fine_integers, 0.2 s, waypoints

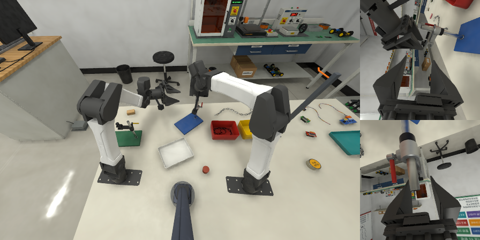R 494 -60 149, 74 -1 -67, 2 100 2, 48. L 457 53 164, 35 -93 -11, -7 10 -99, 61. Camera -85 5 639, 62 4 -78, 7 -100 0
49382,-5983,14904,364,23080,78,4846,45686,5270,16423,-4223,21534,-19311,6135

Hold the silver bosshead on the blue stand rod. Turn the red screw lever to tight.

48760,-7056,17736,1620,23977,2632,4147,45683,5285,16385,-4252,21566,-19208,6135
